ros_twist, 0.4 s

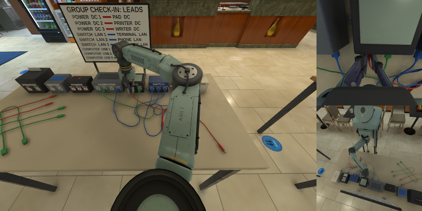R 811 172 847, 3 0 -100, 3 -100 0, 9. Base. Head 0 46. Camera 237 0 1295, 70 0 -72, 0 -100 0

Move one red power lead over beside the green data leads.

twist: {linear: {x: -0.003, y: 0.000, z: 0.005}, angular: {x: 0.00, y: 0.01, z: 0.00}}
gripper: {position: 0.020}
cmd_vel: {linear: {x: 0.000, y: 0.000}, angular: {z: 0.000}}
head: {pan: 0.00, tilt: 0.00}
